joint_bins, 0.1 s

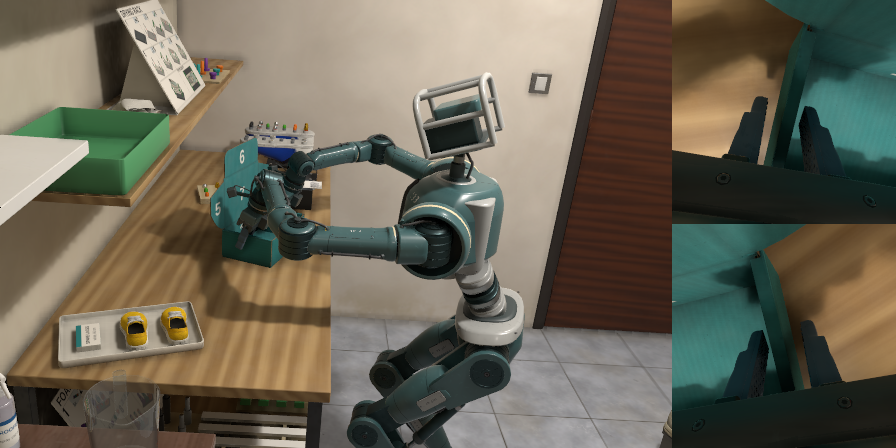R joints 98 35 -97 91 77 -77 63, 577 -161 852, 37 -3 -93, -9 -100 -1, 30. L joints 88 20 -82 80 70 -85 56, 590 65 861, 36 -3 -93, -6 -100 0, 30. Torso joints 251. Base. Camera -78 1632 1630, 23 -90 -38, -96 -28 7

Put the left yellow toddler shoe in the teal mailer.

140 129 122 131 137 128 129 71 134 131 131 132 134 122 126 162 129 128 128 128
